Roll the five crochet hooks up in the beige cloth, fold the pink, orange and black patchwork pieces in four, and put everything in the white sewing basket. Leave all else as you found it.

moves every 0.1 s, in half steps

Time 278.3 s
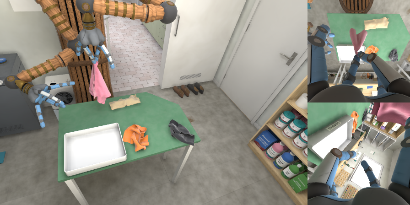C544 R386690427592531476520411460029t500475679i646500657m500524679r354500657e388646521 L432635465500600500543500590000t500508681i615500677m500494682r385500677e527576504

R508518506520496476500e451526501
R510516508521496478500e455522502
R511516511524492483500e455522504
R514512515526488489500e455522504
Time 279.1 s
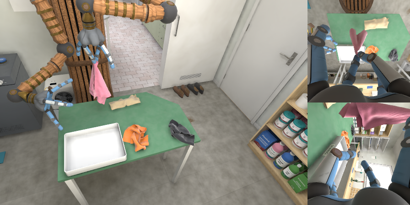C544 R393696433598518500513430430029t500475679i646500657m500524679r354500657e368656524 L432635465500600500543500590000t500508681i615500677m500494682r385500677e527576504

R515508517528486497500e450516493
R512508513522488498500e461510492
R505504509512494499500e479504493
hold
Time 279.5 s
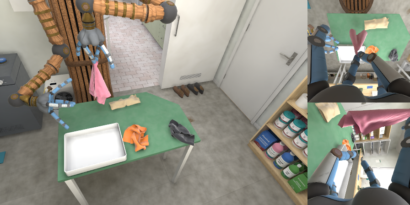C544 R395697436598515512518442420029t500475679i646500657m500524679r354500657e360658523 L432635465500600500543500590000t500508681i615500677m500494682r385500677e527576504

hold
hold
hold
R501498502
R503496503 L499500502
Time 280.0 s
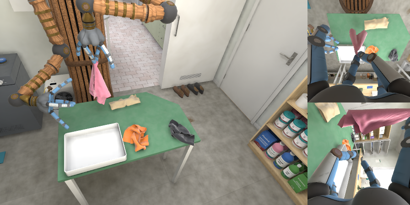C544 R396697436598515511518442421029t500475679i646500657m500524679r354500657e360658523 L432635465500600500543500590000t500508681i615500677m500494682r385500677e527576504

hold
hold
hold
hold
hold
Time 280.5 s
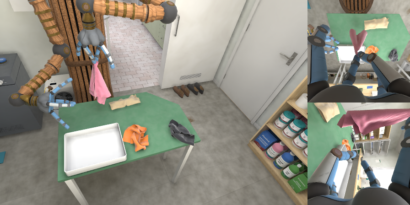C544 R396697436598515511518442421029t500475679i646500657m500524679r354500657e361658523 L432635465500600500543500590000t500508681i615500677m500494682r385500677e528576504

R506502509512494499500e477504492
R514508515524486498500e458508484
R517510518528484497500e455508479
R515510519528486497500e461506477
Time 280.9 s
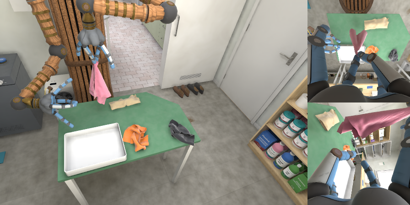C544 R399698438597512521525454415029t500475679i646500657m500524679r354500657e354659520 L432635465500600500543500590000t500508681i615500677m500494682r385500677e528576504

R515508517526486497500e467502476
R512506515522488498500e472500474
R512506515520490499500e479498477
R512506515520490499500e481498476
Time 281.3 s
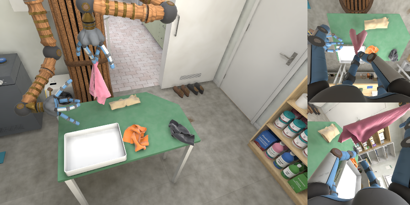C544 R402700441595506531532468411029t500475679i646500657m500524679r354500657e347660516 L432635465500600500543500590000t500508681i615500677m500494682r385500677e527576504

R512506513518490499500e485498475
R511504511516490498500e487498475
R512504513516490498500e488496472
R512506513518490499500e488494472
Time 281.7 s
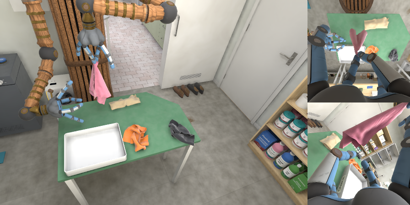C544 R404701444592500539538480410029t500475679i646500657m500524679r354500657e343659512 L432635465500600500543500590000t500508681i615500677m500494682r385500677e528576504

R512506513518490499500e490494470
R512506513518490497500e489492466
R514506513520490499500e490490463
R511506511518490499500e491490465
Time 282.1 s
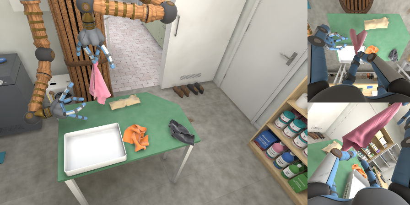C544 R407703447589492546545493411029t500475679i646500657m500524679r354500657e340658506 L432635465500600500543500590000t500508681i615500677m500494682r385500677e528576504

R507504511512492499500e495492472
R504500507506496500500e497494482
hold
hold
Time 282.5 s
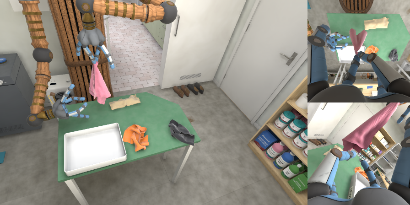C544 R408703448586488549549500413029t500475679i646500657m500524679r354500657e339657503 L432635465500600500543500590000t500508681i615500677m500494682r385500677e527576504

hold
L499498502500504500500
R499498504 L501498502500506500500
R502498506499498498500 L501500502500510500500
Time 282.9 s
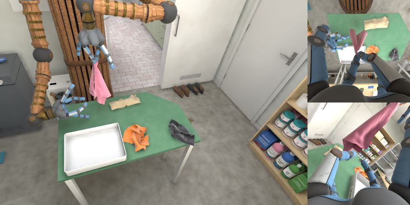C544 R408703448586488549549500413029t500475679i646500657m500524679r354500657e339657503 L432635465500600500545500589000t500508681i615500677m500494682r385500677e528576504

R502498508501496498500 L499500502500514500500
R502498508501496498500e496496485 L499498502500516500500
R502498508500496500500e492496488 L499498502500516500500
R502498508500496500500e496496486 L499498502500516500500
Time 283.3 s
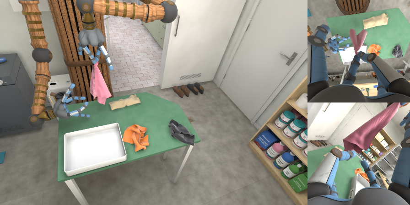C544 R409703450585487551551500414029t500475679i646500657m500524679r354500657e338657502 L432635465500600500553500585000t500508681i615500677m500494682r385500677e528575504

R503496510501496498500e498496486 L497498503500518500500
R503496510501496498500e498496486 L499498502500518500500
R502496508e498496486 L499498502500516500500
R502498508501496498500e498494486 L499500504500516500500
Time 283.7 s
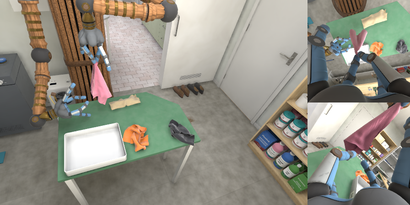C544 R410703451583486553554500416029t500475679i646500657m500524679r354500657e338657501 L432635465500600500565500576000t500508681i615500677m501494682r385500677e528574504

R502498508e498496484 L499500504500518500500
R502496508501496498500e498496486 L499498502500518500500
R503496510e498494486 L499498502500516500500
R503498510500496500500e500494485 L499500502500516500500
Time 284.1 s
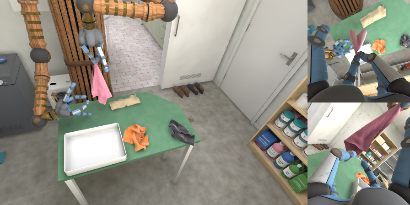C544 R411703453582484556556500417029t500475679i646500657m500524679r354500657e337657500 L432635465500600501574500567000t500508681i615500677m501494682r385500677e528574504

R502498508499496498500e500494484 L501498502498514501500
Re500496485 L499498502498510501500
R501498504 L499498502500508500500
hold
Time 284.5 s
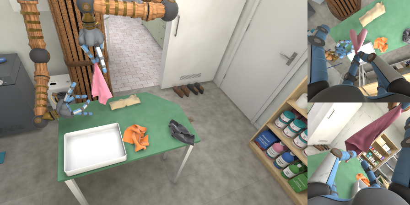C544 R411702454580483557558500418029t500475679i646500657m500524679r354500657e337656499 L432635465500600500580500560000t500508681i615500677m501494682r385500677e528573504

R499498504
hold
hold
R501498504
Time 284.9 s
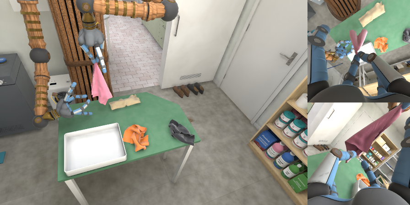C544 R411702454580483557558500418029t500475679i646500657m500524679r354500657e337656499 L432635465500600500580500560000t500508681i615500677m501494682r385500677e528573504

R505498505
R510498506
R512496507
R515496508
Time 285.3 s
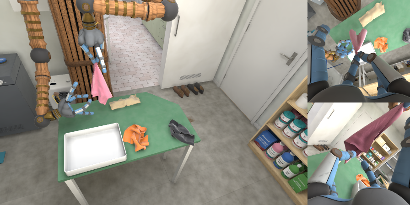C544 R414702455580483557558500418029t500475679i646500657m500524679r354500657e337657500 L432635465500600500580500560000t500508681i615500677m501494682r385500677e528573504

R517496510
R515496510
R513496509
R511496510
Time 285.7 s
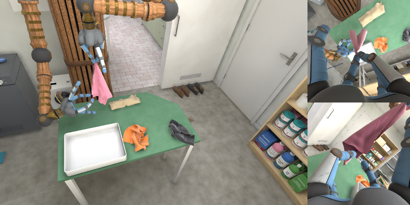C544 R417702456580483557558500418029t500475679i646500657m500524679r354500657e338657501 L432635465500600500580500560000t500508681i615500677m501494682r385500677e528573504

R511496510
R509496510
R509494510
R509494510
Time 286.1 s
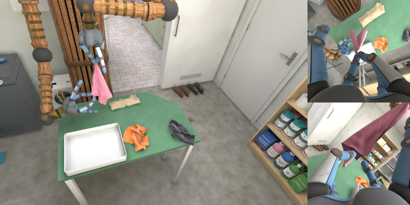C544 R419701458580483557558500418029t500475679i646500657m500524679r354500657e338658503 L432635465500600500580500560000t500508681i615500677m501494682r385500677e528573504

R508496508
R506496507
R503496505
hold
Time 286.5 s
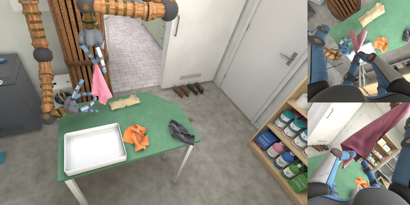C544 R421700459580483557558500418029t500475679i646500657m500524679r354500657e338658505 L432635465500600500580500560000t500508681i615500677m501494682r385500677e528573504

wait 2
R501498504t500504500m500495500
R503498505
R502498506t500504500m500495500
Rt500504500m500494499
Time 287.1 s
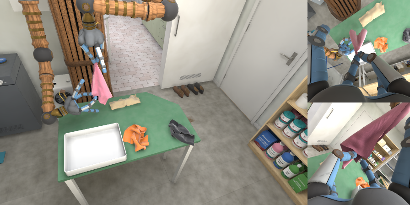C544 R421700460580483557558500418021t500479679i646500657m500520679r354500657e339658505 L432635465500600500580500560000t500508681i615500677m501494682r385500677e528573504

Rt500504500m500495500
Rt500504500m500495500
Rt500504500m500495500
Rt500504500m500494500
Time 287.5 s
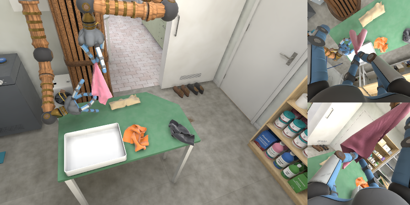C544 R421700460580483557558500418011t500484679i646500657m500515679r354500657e339658505 L432635465500600500580500560000t500508681i615500677m501494682r385500677e528573504

Rt500505500m500494500
Rt500505500m500494500
Rt500505500m500494499
Rt500505500
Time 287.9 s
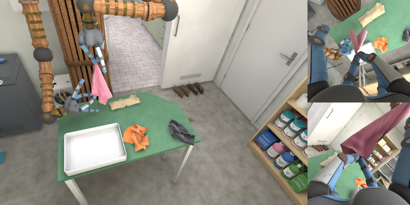C544 R421700460580483557558500418001t500489679i646500657m500509680r354500657e339658505 L432635465500600500580500560000t500508681i615500677m501494682r385500677e528573504

Rt500505500m500493500
Rt500506500m500492500
Rt500508500
Rt500509496i499500501m500489495r501500501
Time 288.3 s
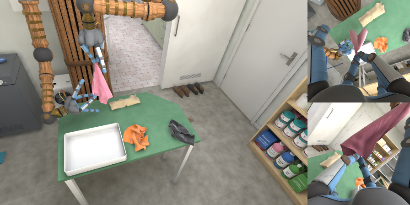C544 R421700460580483557558500418000t500491682i646500657m500509683r354500657e339658505 L432635465500600500580500560000t500508681i615500677m501494682r385500677e528573504

Rt500515491i496500504m500479489r506500505
Rt500520486i492500506m500469482r507500506
Rt500521486i492500506m500468481r508500506
Ri492500506r508500506
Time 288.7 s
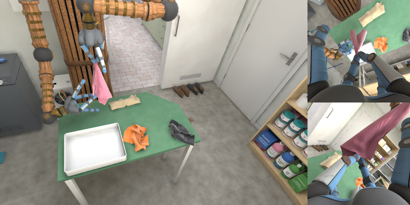C544 R421700460581483557558500418000t500492681i639500663m499509683r360500663e338658505 L432635465500600500580500560000t500508681i615500677m501494682r385500677e528573504

Ri492500506r508500506
Ri492500505r508500505
Ri492500505r508500505
Ri492500505r508500505
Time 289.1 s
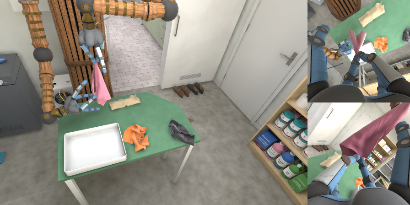C544 R421700460580483557558500418000t500492681i631500669m499509684r369500669e339658505 L432635465500600500580500560000t500508681i615500677m501494682r385500677e528573504

Ri492500505r508500505
Ri492500504r509500505
Ri491500504r508500504
Ri493500504r506500503
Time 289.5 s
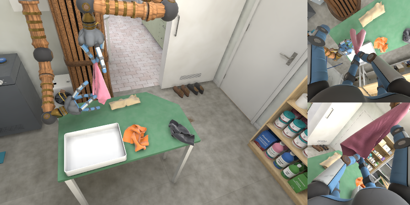C544 R421700460580483557558500418000t500492681i621500674m499510684r378500674e339658505 L432635465500600500580500560000t500508681i615500677m501494682r385500677e528573504

Rr505500502
hold
hold
Ri499500500
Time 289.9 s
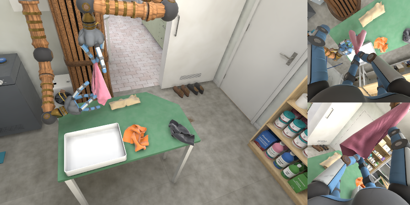C544 R421700460580483557558500418000t500493680i616500677m499509683r385500677e339658505 L432635465500600500580500560000t500508681i615500677m501494682r385500677e528573504

hold
hold
hold
hold
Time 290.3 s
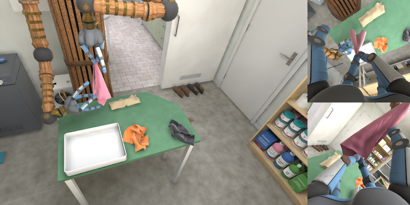C544 R421700460580483557558500418000t500493680i615500677m499509683r385500677e339658505 L432635465500600500580500560000t500508681i615500677m501494682r385500677e528573504

hold
hold
hold
hold
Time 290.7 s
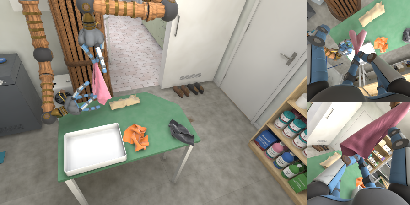C544 R421700460580483557558500418000t500493680i615500677m499509683r385500677e339658505 L432635465500600500580500560000t500508681i615500677m501494682r385500677e528573504

hold
hold
hold
hold
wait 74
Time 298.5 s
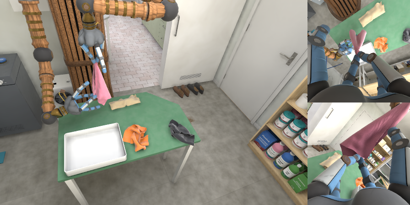C544 R421700460580483557558500418000t500493680i615500677m499509683r385500677e339658505 L432635465500600500580500560000t500508681i615500677m501494682r385500677e528573504

Re492496486
hold
R498498501500500500500e487496483
Re485496483
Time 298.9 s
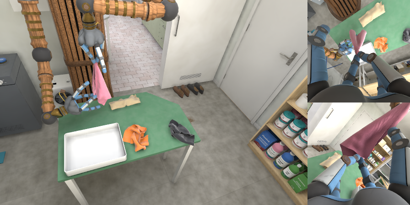C544 R422700460580483557558500419000t500493680i615500677m499509683r385500677e336658504 L432635465500600500580500560000t500508681i615500677m501494682r385500677e528573504

hold
Re488496487
hold
Re485496483
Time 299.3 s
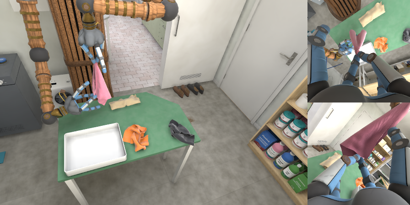C544 R422700459580483557558500418000t500493680i615500677m499509683r385500677e334658503 L432635465500600500580500560000t500508681i615500677m501494682r385500677e528573504

hold
Re483494482
hold
Re483494482
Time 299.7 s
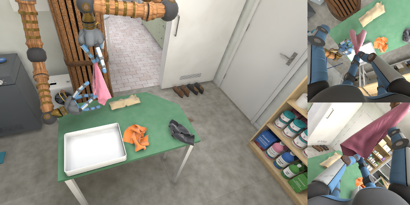C544 R421700459580483557558500419000t500493680i615500677m499509683r385500677e330657501 L432635465500600500580500560000t500508681i615500677m501494682r385500677e528573504

Re480494479
Re482492478
Re484492479
Re484492478
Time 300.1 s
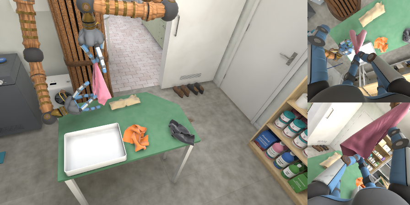C544 R422700459580483557558500419000t500493680i615500677m499509683r385500677e326656499 L432635465500600500580500560000t500508681i615500677m501494682r385500677e528573504

Re482492478
Re481490476
Re483488474
Re483488474
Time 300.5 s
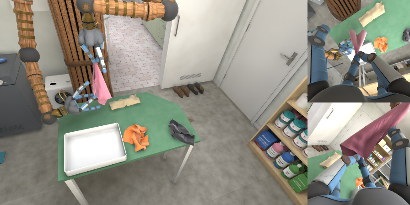C544 R422700460580483557558500419000t500493680i615500677m499509683r385500677e322654495 L432635465500600500580500560000t500508681i615500677m501494682r385500677e528573504

Re482488472
Re484486471
Re486484471
Re485484469
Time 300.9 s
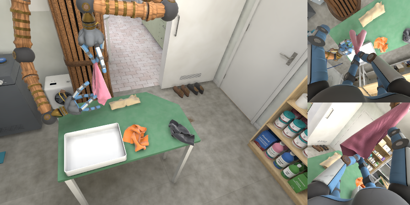C544 R422700459580483557558500419000t500493680i615500677m499509683r385500677e318652491 L432635465500600500580500560000t500508681i615500677m501494682r385500677e528573504

Re485484469
Re487484468
Re489482468
R495498503e491484473 L499500502499502498500
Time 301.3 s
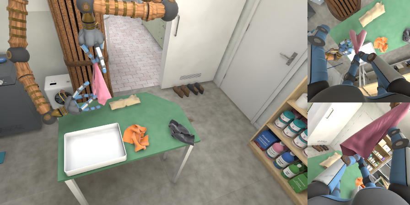C544 R422700459580483557558500419000t500493680i615500677m499509683r385500677e314649485 L432635465500600500580500560000t500508681i615500677m501494682r385500677e528573504

R486500502 L497504505499504498500
R473502501498502501500 L493510506500506500500
R462502498496504501500 L489516507500510500500
R451500497492504502500 L488522509500516500500
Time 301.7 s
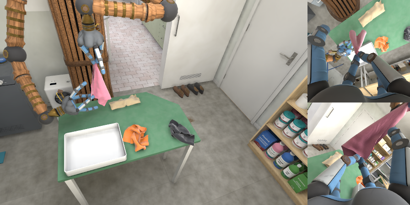C544 R416701459581484556556499417000t500493680i615500677m499509683r385500677e309648486 L431638466500600500583500556000t500508681i615500677m501494682r385500677e527574503

R445500496491504505500e456496512 L488524508500518500500e495506497
R443500495488506508500e446492515 L488526508500520500500e495504495
R442500493484506509500e441488518 L488526508500522500500
R443498495482506511500 L486526510500522500500
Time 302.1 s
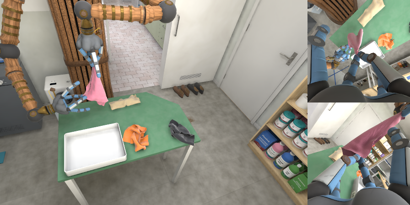C544 R404702457585494553553494415000t500493680i615500677m499509683r385500677e297647491 L428643467500600500591499542000t500508681i615500677m501494682r385500677e526575502

R445498496481504513500 L486526510498522501500
R445496496479504516500 L488526509498524501500
R449494497479504516500 L490524509500524500500
R454492498479504516500e439472512 L490522509500522500500
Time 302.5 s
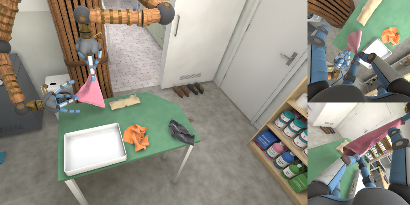C544 R393702455586511549550486415000t500493680i615500677m500509683r385500677e282644498 L425649468500600500597500526000t500508681i615500677m501494682r385500677e524577501

R459490501480502518500e439468506 L490522509500520500500
R461488500480502518500e444468507 L489522507500520500500
R463488500482502517500 L492522508500520500500
R465488499482500517500 L492520508500520500500
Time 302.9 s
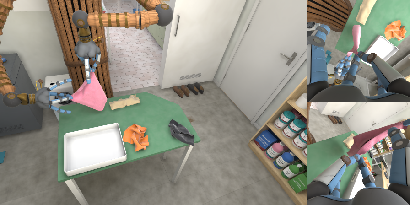C544 R384701454585530544551481416000t500493680i615500677m500508683r385500677e268636501 L423655469501600500599499510000t500508681i615500677m501494682r385500677e522579499

R465488501480500518500 L492520508498520501500
R465488501480502520500 L492520508498518501500
R467488501482502519500 L490520509501518502500
R469486502482500519500e454448483 L490520509501518502500
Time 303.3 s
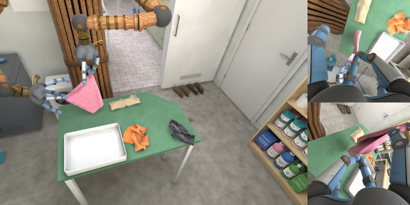C544 R376699454579547538553476419000t500493680i615500677m500509683r385500677e258628503 L421659470500600500600500496000t500508681i615500677m501494682r385500677e520580498

R473484501483498521500e453438471 L494520508500518500500
R474484503483498521500e460442474 L493520506500518500500
R476484504483498521500e466450482 L491520506500518500500
R474484503483498521500 L492520510498518501500
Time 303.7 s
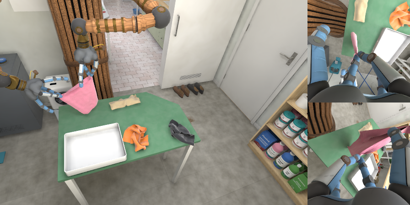C544 R370697453571562532557475422000t500493680i615500677m500509683r385500677e248616499 L419664471500600500599500484000t500508681i615500677m501494682r385500677e519581497

R474484505483498521500 L492518510498516501500
R476484504483498521500 L492518508500516500500
R476484504485498523500 L492518508500518500500
R478484504487498522500 L491518506500518500500
